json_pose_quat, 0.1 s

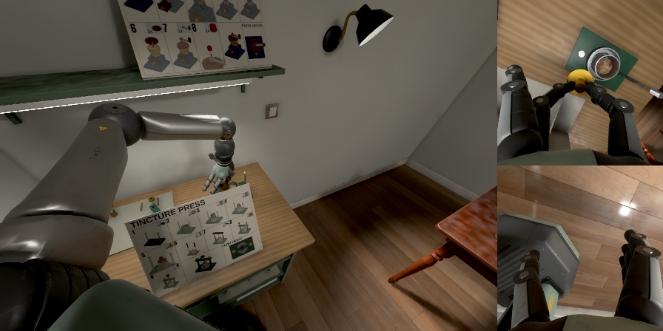R 67 -351 461, 9 -12 -99, -43 -90 7, 126, tips 0 -75 145, 23 74 147, 0 74 147, -23 74 147. L 598 328 1011, 8 16 -98, 89 -46 0, 12, tips 0 16 144, 23 -89 140, 0 -14 146, -23 -90 140. Base. Head 20 41. Camera 133 29 1584, 71 26 -65, 35 -94 0
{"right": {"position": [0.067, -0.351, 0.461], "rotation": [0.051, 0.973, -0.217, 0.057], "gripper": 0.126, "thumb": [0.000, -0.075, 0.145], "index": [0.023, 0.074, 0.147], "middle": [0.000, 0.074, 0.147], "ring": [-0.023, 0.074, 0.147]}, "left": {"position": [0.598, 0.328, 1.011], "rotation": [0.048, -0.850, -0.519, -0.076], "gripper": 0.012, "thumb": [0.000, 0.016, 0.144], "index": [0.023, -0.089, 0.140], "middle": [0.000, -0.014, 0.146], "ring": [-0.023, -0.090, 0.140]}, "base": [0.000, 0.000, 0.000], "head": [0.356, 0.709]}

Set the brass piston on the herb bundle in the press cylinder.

{"left": {"position": [0.628, 0.318, 1.007], "rotation": [0.057, -0.825, -0.555, -0.088], "gripper": 0.000, "thumb": [0.000, 0.005, 0.140], "middle": [0.000, 0.004, 0.138]}}
